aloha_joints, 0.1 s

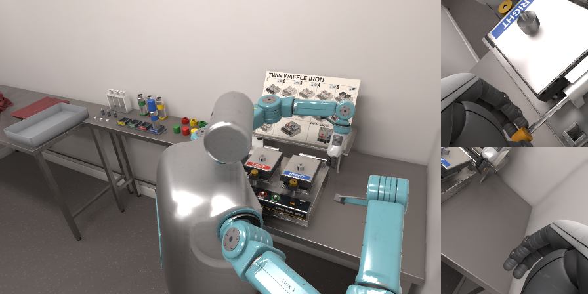R joints 145 76 -105 124 110 -72 11, 400 -262 292, 0 0 -100, 77 64 0, 34, tips 15 22 125, 23 71 126, 6 71 125. L joints 106 24 -95 60 114 -93 -97, 571 187 148, 24 24 -94, 64 69 34, 13, tips 15 -33 124, 23 -60 125, 7 -60 125. Torso joints 282. Base. Camera -55 -711 909, 16 83 -54, 97 -24 -9
[1.849, 0.424, -1.661, 1.042, 1.986, -1.627, -1.698, 0.13, 0.015, -0.033, 0.124, 0.023, -0.060, 0.125, 0.007, -0.060, 0.125, 2.531, 1.333, -1.833, 2.172, 1.913, -1.259, 0.191, 0.36, 0.015, 0.022, 0.125, 0.023, 0.071, 0.126, 0.006, 0.071, 0.125, 0.282, 0.000, 0.000, 0.000]

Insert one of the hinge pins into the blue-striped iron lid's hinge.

[1.849, 0.431, -1.660, 1.051, 1.986, -1.627, -1.695, 0.00, 0.017, -0.048, 0.119, 0.023, -0.052, 0.123, 0.006, -0.053, 0.122, 2.531, 1.333, -1.833, 2.172, 1.912, -1.259, 0.192, 0.36, 0.016, 0.022, 0.125, 0.023, 0.071, 0.126, 0.006, 0.071, 0.125, 0.282, 0.000, 0.000, 0.000]
